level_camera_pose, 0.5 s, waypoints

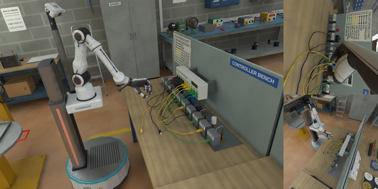R -19 765 1397, 62 68 -40, 54 0 84, 11, tips 24 44 155, 25 90 157, 9 62 106, -14 57 93, -30 55 85. Base. Camera 912, -5 47 88, 99 11 0
R495691599562568460554500584011t500500500i500500500m500500500r500500500l500500500 B500500500

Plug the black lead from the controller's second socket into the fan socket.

R505696551537569438586500551011r500501500
